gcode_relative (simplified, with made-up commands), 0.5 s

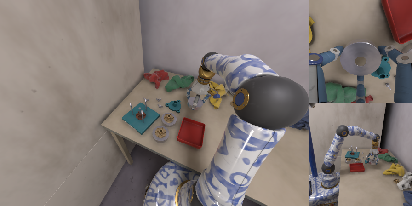R 505 -6 71, 0 0 -100, -24 97 0, 79, tips 0 -48 147, 42 24 146, -40 23 147. Base. Camera 19 163 553, 67 10 -73, 15 -99 0

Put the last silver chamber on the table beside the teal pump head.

G91 G1 X2.9 Y-6.9 Z-48.1 A0.0 B0.0 C0.0 S64.2
